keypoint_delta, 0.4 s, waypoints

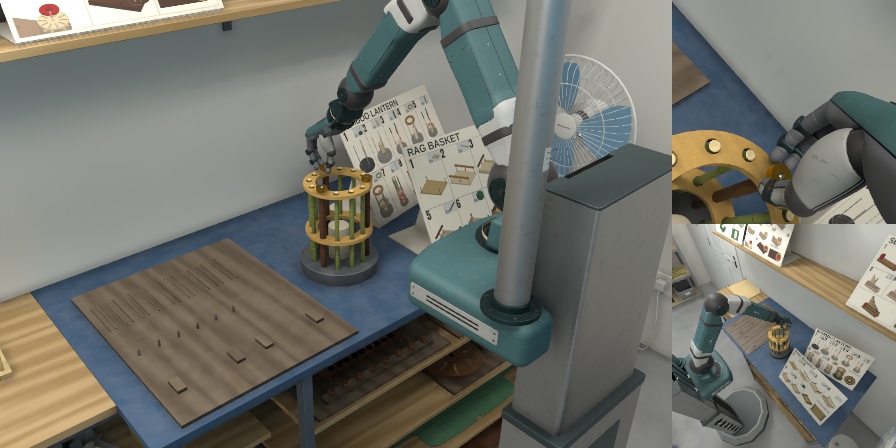R -41 670 1498, 6 100 6, -68 0 74, 18, tips 16 31 124, 21 63 125, 4 65 125. Base. Camera 1764, -1 48 88, 100 2 0

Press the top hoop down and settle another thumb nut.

R500500500488500513513500486t502533485i499475489m501485495 B500500500
